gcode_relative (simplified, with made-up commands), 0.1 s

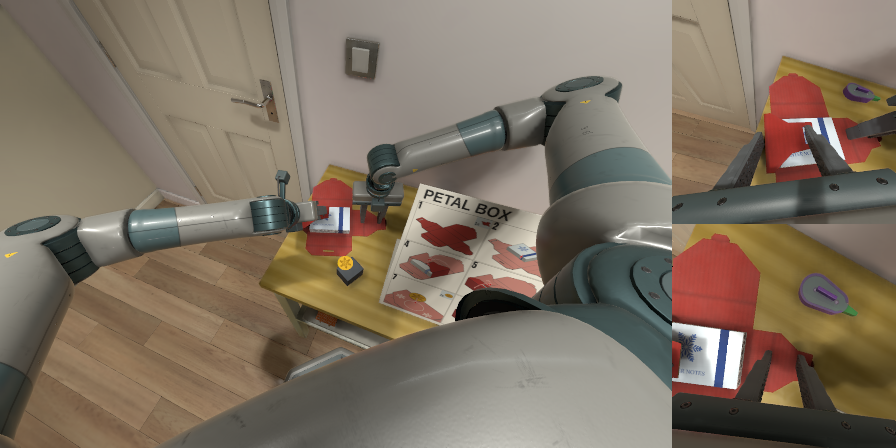R 506 -305 15, 12 -6 -99, -42 -91 0, 41. L 573 -133 54, 48 -45 -76, -41 -88 26, 69. Base. Head -22 55. Camera 120 -28 660, 52 -21 -82, -38 -93 0

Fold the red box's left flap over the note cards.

T2 G91 G1 X0.6 Y1.3 Z2.8 A1.7 B-0.7 C-0.1 S80.8
